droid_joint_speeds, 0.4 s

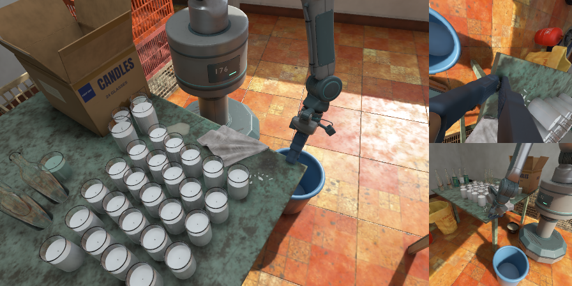R joints -13 58 100 111 -31 46, 622 16 593, 25 -43 -87, 45 -74 50, 6. Torso joints 36. Camera 977 -380 1305, -58 22 -78, 42 91 -6

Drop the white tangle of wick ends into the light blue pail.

[0.04, -0.15, 0.03, 0.01, -0.12, -0.09, 1.00, 0.000]
